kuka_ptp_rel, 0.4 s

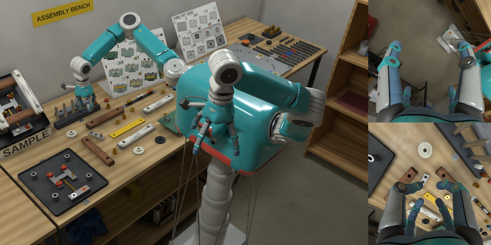R joints 67 115 -90 107 -75 66 4, 293 -593 160, 0 0 -100, -100 3 0, 39, tips 0 -26 123, 27 0 123, 0 26 123, -27 0 123. L joints 138 54 -100 60 -48 116 -53, 434 237 576, 0 0 -100, 0 -100 0, 126, tips 0 73 123, 73 0 123, 0 -73 123, -73 0 123. Torso joints 519. Base. Camera 1089 689 1240, -60 -51 -62, -69 73 6

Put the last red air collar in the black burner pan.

R: PTP_REL {A1 0.02, A2 -0.59, A3 0.06, A4 -0.52, A5 -0.02, A6 0.20, A7 0.10}
L: PTP_REL {A1 -0.38, A2 -0.51, A3 -0.09, A4 -0.94, A5 -0.19, A6 0.09, A7 -0.55}
SET_base({forward -94.7, left 0.0, turn_left 0.05})
